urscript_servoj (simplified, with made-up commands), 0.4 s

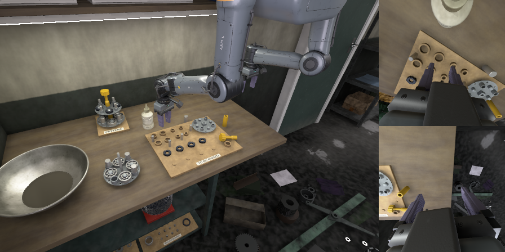R joints -19 -1 -5 108 69 -87 -65, 273 -281 1001, 0 0 -100, 0 -100 0, 94. L joints -5 -5 -1 80 19 -74 -5, 375 234 908, 0 1 -100, 21 -98 -1, 39. Torso joints 739. Base. Camera -345 695 1519, 60 -53 -60, -63 -77 4
right: servoj([-0.3324, -0.0258, -0.0918, 1.8787, 1.2065, -1.5126, -1.1275])
right: rq_move(0)
left: servoj([-0.0943, -0.0791, -0.0119, 1.3982, 0.3242, -1.2929, -0.0957])
left: rq_move(149)
set_torso([0.739])
set_base([0.000, 0.000, 0.0000])

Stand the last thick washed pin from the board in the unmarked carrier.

right: servoj([-0.3324, -0.0286, -0.0886, 1.8781, 1.2046, -1.5112, -1.1296])
left: servoj([-0.0128, -0.1168, -0.2320, 1.2666, 0.3993, -1.2609, -0.0597])
set_base([0.000, 0.000, -0.0003])
